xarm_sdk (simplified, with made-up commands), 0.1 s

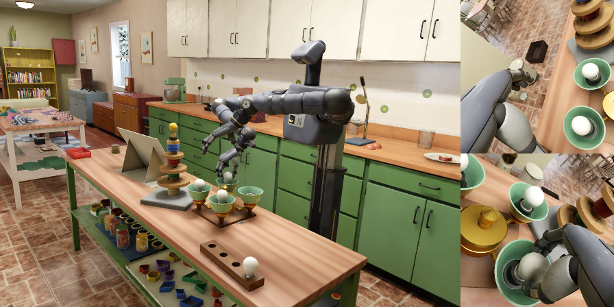R 447 -67 143, 0 0 -100, 99 -11 0, 42, tips 15 17 124, 24 74 125, 6 74 125, -10 41 58, -22 40 53. L 573 141 317, 0 0 -100, -83 56 0, 96, tips 15 22 117, 21 -116 118, 4 -117 119, -12 -117 116, -28 -112 97. Base. Camera 1110 1330 663, -42 -87 -26, -90 43 3
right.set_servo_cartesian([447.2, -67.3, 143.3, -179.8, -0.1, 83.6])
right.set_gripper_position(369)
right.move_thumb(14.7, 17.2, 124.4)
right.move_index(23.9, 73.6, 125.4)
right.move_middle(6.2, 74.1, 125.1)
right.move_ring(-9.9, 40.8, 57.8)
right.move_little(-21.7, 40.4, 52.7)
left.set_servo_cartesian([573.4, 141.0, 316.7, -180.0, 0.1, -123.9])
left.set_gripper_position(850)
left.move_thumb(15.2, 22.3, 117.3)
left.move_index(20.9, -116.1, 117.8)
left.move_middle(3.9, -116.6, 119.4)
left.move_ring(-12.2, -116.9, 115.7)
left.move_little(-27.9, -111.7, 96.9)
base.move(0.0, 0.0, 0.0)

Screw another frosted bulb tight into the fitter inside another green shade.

right.set_servo_cartesian([447.4, -67.3, 143.1, -179.8, -0.1, 60.1])
right.set_gripper_position(235)
right.move_thumb(15.7, 26.6, 123.3)
right.move_index(23.0, 68.1, 124.4)
right.move_middle(6.1, 69.6, 124.0)
right.move_ring(-10.0, 41.5, 56.9)
right.move_little(-21.5, 41.0, 51.8)
left.set_servo_cartesian([573.3, 141.3, 316.6, -179.9, 0.1, -123.9])
left.move_thumb(15.9, 22.3, 116.9)
left.move_index(20.9, -116.5, 118.0)
left.move_middle(3.9, -116.6, 119.3)
left.move_little(-28.4, -113.3, 95.2)
